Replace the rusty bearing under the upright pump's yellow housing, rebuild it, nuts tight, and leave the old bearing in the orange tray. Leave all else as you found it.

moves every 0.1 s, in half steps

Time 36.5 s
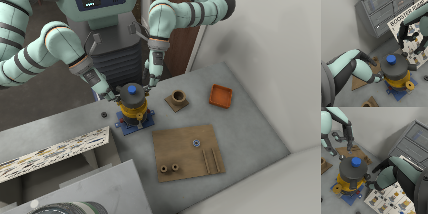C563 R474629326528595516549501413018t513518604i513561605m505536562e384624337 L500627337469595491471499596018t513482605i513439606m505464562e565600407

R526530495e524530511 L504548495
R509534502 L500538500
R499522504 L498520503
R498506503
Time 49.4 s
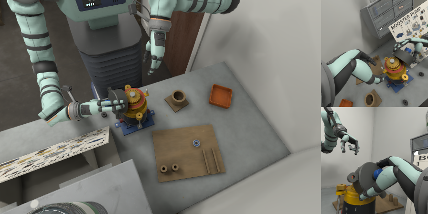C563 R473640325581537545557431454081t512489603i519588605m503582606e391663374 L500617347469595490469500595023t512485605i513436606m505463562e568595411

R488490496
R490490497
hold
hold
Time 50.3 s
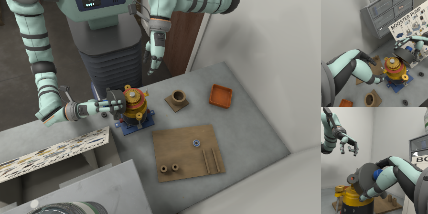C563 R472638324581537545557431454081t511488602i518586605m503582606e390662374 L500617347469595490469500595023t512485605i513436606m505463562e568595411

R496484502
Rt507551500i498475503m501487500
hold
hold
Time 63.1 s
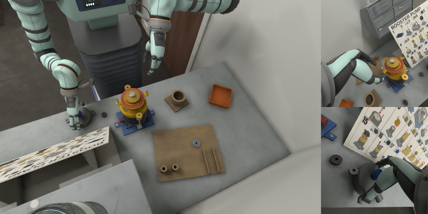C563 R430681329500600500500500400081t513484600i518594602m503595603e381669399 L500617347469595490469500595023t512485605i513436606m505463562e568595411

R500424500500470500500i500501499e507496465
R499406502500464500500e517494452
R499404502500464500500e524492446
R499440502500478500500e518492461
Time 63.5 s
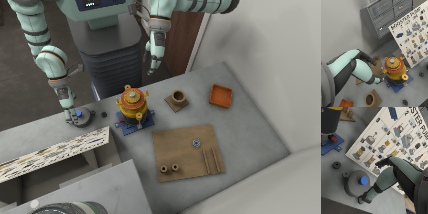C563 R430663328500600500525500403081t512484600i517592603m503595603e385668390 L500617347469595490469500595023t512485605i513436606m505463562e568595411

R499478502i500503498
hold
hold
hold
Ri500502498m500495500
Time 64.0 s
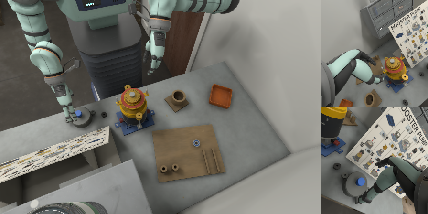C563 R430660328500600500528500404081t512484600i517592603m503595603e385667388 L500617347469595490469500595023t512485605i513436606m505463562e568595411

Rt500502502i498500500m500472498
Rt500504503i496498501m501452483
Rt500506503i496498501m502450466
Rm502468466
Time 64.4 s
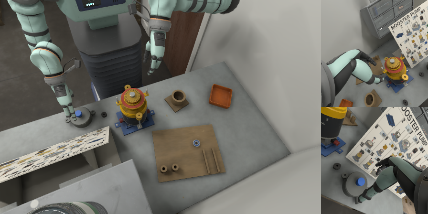C563 R430660328500600500527500404071t512487602i514590603m504550588e386667388 L500617347469595490469500595023t512485605i513436606m505463562e568595411

hold
hold
Rm500499494
hold
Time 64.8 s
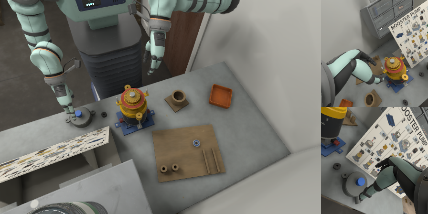C563 R430660328500600500527500404060t512489603i513588604m505537566e386667388 L500617347469595490469500595023t512485605i513436606m505463562e568595411

R506492499498498499500e493496490
R521482496495496494500e481490473
R539472492490492487500e462478451
R553466493489490481500e445464430
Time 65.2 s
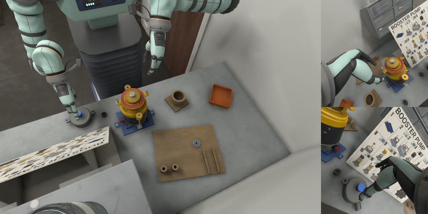C563 R435657327505600496530494405060t512489603i513588604m505537563e381665382 L500617347469595490469500595023t512485605i513436606m505463562e568595411

R561464499493488477500e433446416
R558472510498486476500e423426410
R545482517506488476500e419410412
R525494520513494480500e421398422
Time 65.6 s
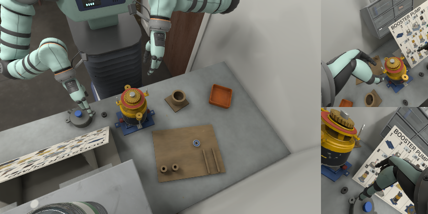C563 R448652328522598495537487408060t512489603i513588604m505537563e366650364 L500617347469595490469500595023t512485605i513436606m505463562e568595411

R507504518519500485500e430394436
R491508511521504489500e440398454
R482508507519508492500e455412470
R482504504514508495500e469436484
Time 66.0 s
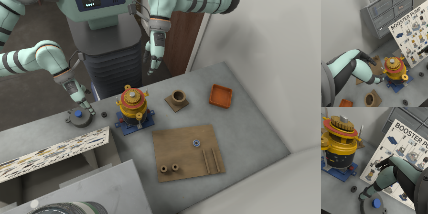C563 R447654331530595507533497406060t512489603i513588604m505537563e353629353 L500617347469595490469500595023t512485605i513436606m505463562e568595411

R490500503508504499500e486466492
R496498502e495488496
hold
hold
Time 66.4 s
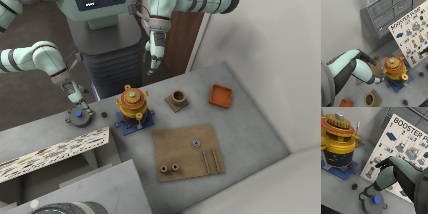C563 R446654331531595510531500405060t512489603i513588604m505537563e351624352 L500617347469595490469500595023t512485605i513436606m505463562e568595411

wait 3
R500496503
hold
hold
Rt501501500i500499500 Lt501497500i500502500
Rt500506501i499493501 Lt501495499i501505499
Rt500511501i500488501 Lt500498500i500502500
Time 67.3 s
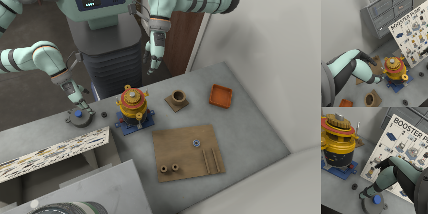C563 R446654331530595510532500405054t513493604i513581606m505537563e351624352 L500617347469595490469500595019t513482604i513439605m505463562e568595411

Rt500515501i500490500 Lt500499500i500501500
Rt500513500
Rt500512500i500494499
Rt500513500i500490500
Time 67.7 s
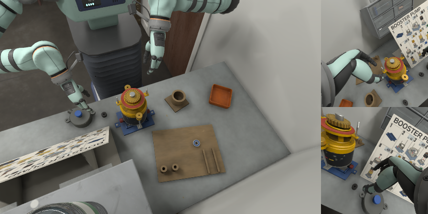C563 R446654331530595510532500405033t513508604i513572606m505537563e351624352 L500617347469595490469500595019t513482604i513439606m505463562e568595411

Rt500511500i500489500
Rt500504500i500494500
Rt500502500i500495500
Rt500502500
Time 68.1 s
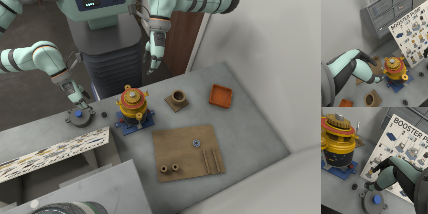C563 R446654331530595510532500405022t513515605i513563606m505537562e351624352 L500617347469595490469500595019t513482604i513439606m505463562e568595411

Rt500504500i500493499m500500499
Rt500499500i500499500m501500500
Rt500501500
R500496503m500500501
R500480503 L500484503501500498500
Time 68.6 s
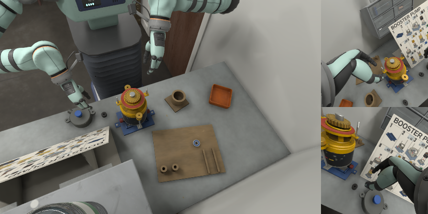C563 R446654331530595510532500405019t513517605i513561606m506537562e351624352 L500617347469595490469500595019t513482604i513439606m505463562e568595411

R502458501499498502500 L502466501500502497500
R509440502499492504500 L510470503502506494500
R520432503498484509500 L523490503504512488500
R539430502496480512500 L536508502503516482500
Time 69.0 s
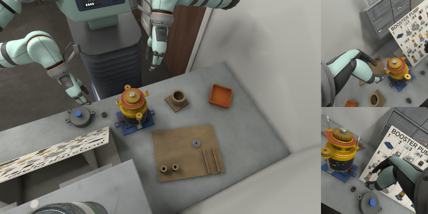C563 R448643331526596511538500407019t513518605i513561606m505537563e354616346 L502612347474596494474499596019t513482604i513439606m505463562e568591412

R554432502493480512500 L546522503504520478500
R569438503493480512500 L552528502504524475500
R580444504493478512500 L550530503502524474500
R588452504491476511500 L542526505501520478500
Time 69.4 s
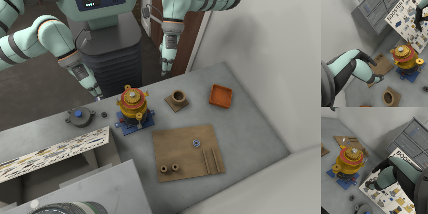C563 R462630331515598509552500414019t513518605i513561606m505537563e373608334 L513619347491600499490500600019t513482604i513439606m505463562e571595417

R590460504490476513500 L532520504501516483500
R585474505491478511500e599490483 L518510503501510488500
R576490503491480508500e586504493 L506502502e500512500
R559512502492484507500e564518502 L499498502
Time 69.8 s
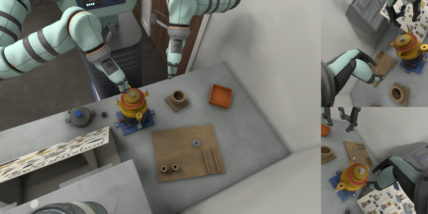C563 R481624331504600505566501425019t513518605i513561606m505537563e394604330 L519622347500600501499499600019t513482604i513439606m505463562e572597419

R543532503494486505500
R523540503493488502500
R508544503496492502500
R499528502497496500500
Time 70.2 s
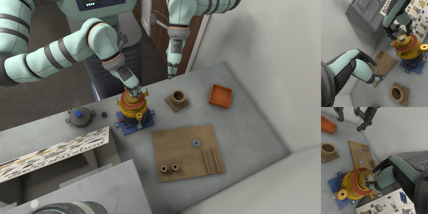C563 R488633331500600501572500431019t513518605i513561606m505537563e400610331 L519622347500600501498499600019t513482604i513439606m505463562e572597419

R497510500
R499500502
hold
hold
Lt500501500i500498500m500500501
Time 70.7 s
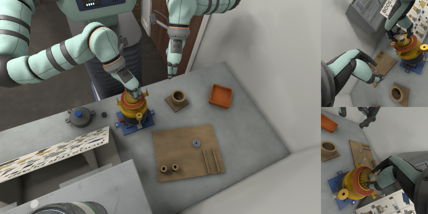C563 R488635331501600500572500431019t513518605i513561606m505537563e400612332 L519622347500600501498499600019t513482604i513439606m505463562e572597419

Ri499500499 Lt500508501i501490501m499501511
Lt500518501i503481501m498487531
Lt500525499i506476499m499460540
Lt500521498i505484498m501449531
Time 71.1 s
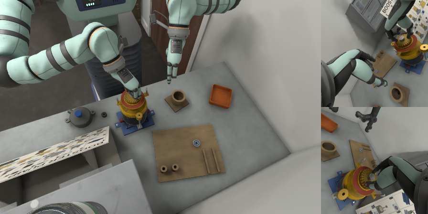C563 R488635331501600500572500431018t513518605i512561605m505537563e400612332 L519622347500600501498499600058t513501605i517417606m504444599e572597419

Li504490498m501463514
Lm502480501
Lt500502499m501490499
Li501499500
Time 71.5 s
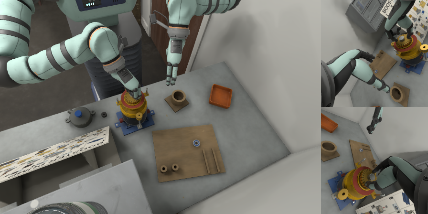C563 R488635331501600500572500431018t513518605i512561605m505537563e400612332 L519622347500600501498499600081t513510603i519411604m506413605e572597419

Lm500496500
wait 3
R497498500t500503500i501499501 Lt500493502i500502501m500503501
Rt500508500i501494501 Lt500490501i500507501m500509500
R497498500t500512500i501489500 Li500511501m500512500
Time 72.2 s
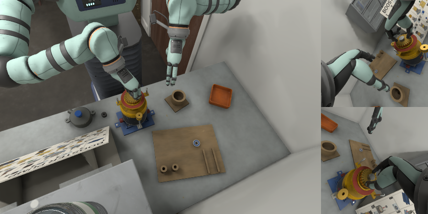C563 R487635331501600500572500431016t513520605i513560606m505537563e400612332 L519622347500600501498499600080t513506604i520413605m505413605e572597419

Rt500507500i500491500 Lt500494500i500505500m500505500
Rt501515495i502483495m500500498 Lt500497500i500504500m500505500
Rt503527487i505474487m500500497 Lt500495501i500501500m500502500
Rt504531484i506470483 Lt500491501i500503501m500505500
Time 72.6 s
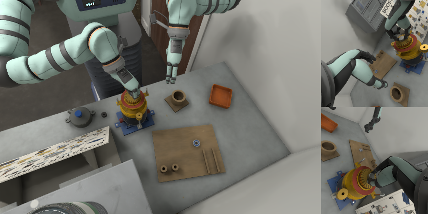C563 R487635331501600500572500431005t513527604i513552605m505537561e400612332 L519622347500600501498499600065t513499604i520421606m505421605e572597419

Rt502524489i504478489m500500497 Lt500498500i500500499m500501500
Rt502517494i503486494m500500497 Lt500502500i500501500
R499496502t501516494
Rm500500497
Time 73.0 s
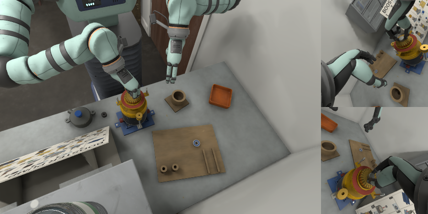C563 R487635331501600500572500431004t513528604i514552605m505537558e400612332 L519622347500600501498499600062t512497605i520422605m505423605e572597419

Rt501515494 Lt500502500
hold
Rm500500498
R499492502
R499486502
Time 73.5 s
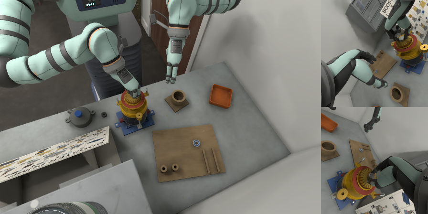C563 R487635331500600500572500431005t513527604i514552605m505537555e400612332 L519622347500600501498499600064t512499605i520422606m505423605e572597419

R499482502t502518494i501484494m500501498
R498478503t503522491i502480491
R498470503t504526489i504477489
R499472504t504528487i504474487
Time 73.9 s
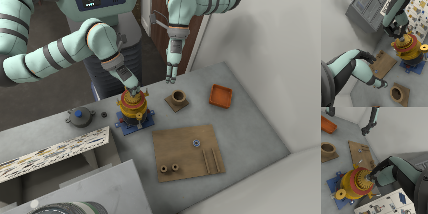C563 R487631331501600500572499431000t513537601i516543602m505538553e400609331 L518622347500600500498500600064t512499605i520422606m505423605e572597419

R500484503i501483491
Rt504520490i503482490
Rt502493504i499506504m500499509
Rt503501501i499501501
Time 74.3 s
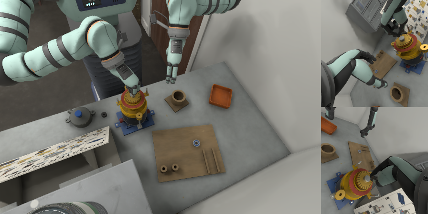C563 R488630331501600500572500431000t510536602i515544603m505537557e401608331 L519622347500600501498499600064t512499605i520422606m505423605e572597419

Rt505515494i502487494m500499505
Rt502500501i499501501m500500503
Rt501494502i499504502
Rt501492502i499506502
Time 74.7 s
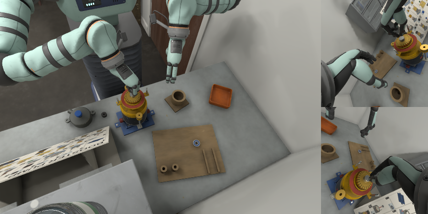C563 R487630331501600500572500431000t512534604i514547605m505537562e400608331 L519622348500600500498500600064t512499605i520422606m505423605e572597419

Rt501489501i499509501
Rt500486500i499513500
hold
hold
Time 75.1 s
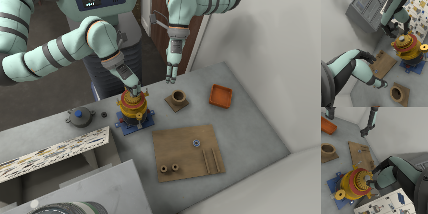C563 R487630331501600500572500431015t512520604i513559605m505537562e400608331 L519622347500600501498499600064t512499605i520422606m505423605e572597419

hold
hold
Ri500501500
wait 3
R498494503
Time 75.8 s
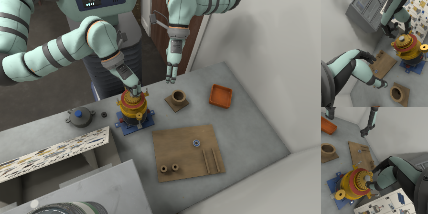C563 R487630331501600500572500431018t512518604i513561605m505537562e400608331 L519622347500600501498499600064t512499605i520422606m505423605e572597419

R496492505
R498492503
hold
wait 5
R496498502
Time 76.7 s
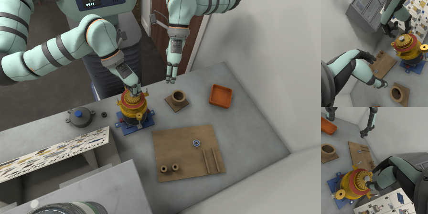C563 R487629331501600500572500431018t512518604i513561605m505537562e400607331 L519622347500600501498499600064t512499605i520422606m505423605e572597419

hold
R498496503
hold
R499500502
R499510502
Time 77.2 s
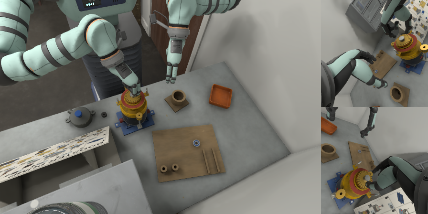C563 R487629331501600500572500431018t512518604i513561605m505537562e400607331 L519622347500600501498499600064t512499605i520422606m505423605e572597419

R499520502499500502500
R499524502
R500522503
hold
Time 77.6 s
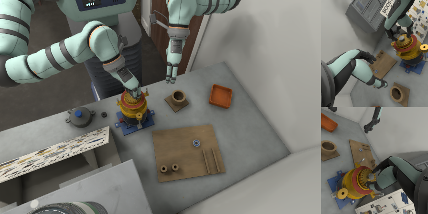C563 R487635331500600500572500431018t512518604i513561605m505537562e400611331 L519622347500600501498499600064t512499605i520422606m505423605e572597419

R498500503
hold
hold
R498498499t500502500i500497500
